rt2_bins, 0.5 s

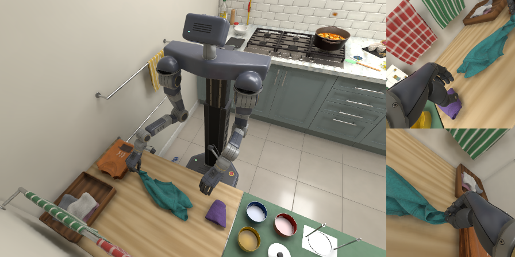R 467 -294 853, 9 -2 -100, 97 -21 9, 0, tips 15 39 125, 23 50 126, 4 48 125, -13 47 122, -28 49 109. L 420 151 934, 12 -5 -99, -91 39 -13, 33, tips 15 -23 124, 21 -70 125, 4 -71 126, -13 -72 122, -28 -74 109. Base. Camera 829 331 1899, -58 -33 -75, -44 90 -6

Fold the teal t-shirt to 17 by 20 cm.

0 128 128 128 128 128 128 255 128 128 128 128 128 128 128 128 128 128 128 128 128 128 128 143 80 111 133 137 143 166 128 128 128 128 128 128 128 128 128 128 128 128 128 128 128 128 128 128
